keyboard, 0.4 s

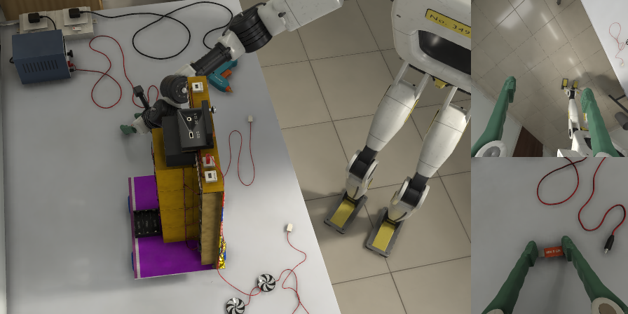R -245 1555 1110, -49 77 41, 65 0 76, 47. L 801 927 432, 0 100 0, -85 0 53, 124. Camera 1580, 5 84 54, 100 -5 0

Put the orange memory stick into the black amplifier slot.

R> f5 e1 z17
